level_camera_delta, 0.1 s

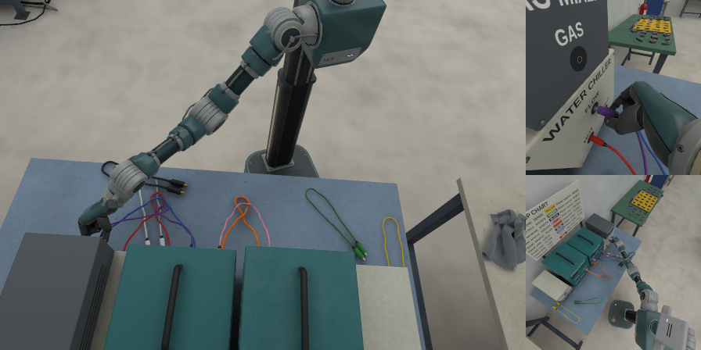R -387 968 301, 3 81 -58, -100 0 -5, 4, tips 17 34 125, 15 61 125, 7 45 62, -10 43 56, -22 42 51. Base. Camera 1108, 7 87 49, 100 -8 0

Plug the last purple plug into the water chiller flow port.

R500500497500500500496t500514496i502485495m500500501r500500500l500500500 B500500500
